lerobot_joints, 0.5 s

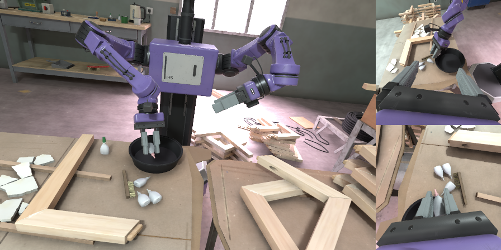R joints 116 30 54 97 69 50 42, 623 -89 112, 53 18 -83, 32 -95 0, 28. L joints 132 22 27 67 48 -87 92, 602 109 286, -5 -82 -57, -95 22 -24, 94. Torso joints 508. Camera 1249 -31 545, -88 7 -46, 2 99 11
{"right_j1.pos": 116.5, "right_j2.pos": 29.5, "right_j3.pos": 54.2, "right_j4.pos": 97.0, "right_j5.pos": 68.9, "right_j6.pos": 49.9, "right_j7.pos": 42.0, "right_grip.pos": 30, "left_j1.pos": 132.5, "left_j2.pos": 22.3, "left_j3.pos": 26.7, "left_j4.pos": 67.3, "left_j5.pos": 47.7, "left_j6.pos": -86.6, "left_j7.pos": 91.8, "left_grip.pos": 100, "t1.pos": 507.8}

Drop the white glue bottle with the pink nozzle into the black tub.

{"right_j1.pos": 117.0, "right_j2.pos": 30.7, "right_j3.pos": 49.7, "right_j4.pos": 112.2, "right_j5.pos": 56.4, "right_j6.pos": 49.9, "right_j7.pos": 58.7, "right_grip.pos": 26, "left_j1.pos": 132.5, "left_j2.pos": 22.3, "left_j3.pos": 26.7, "left_j4.pos": 67.4, "left_j5.pos": 47.6, "left_j6.pos": -86.4, "left_j7.pos": 91.6, "left_grip.pos": 100, "t1.pos": 508.6}
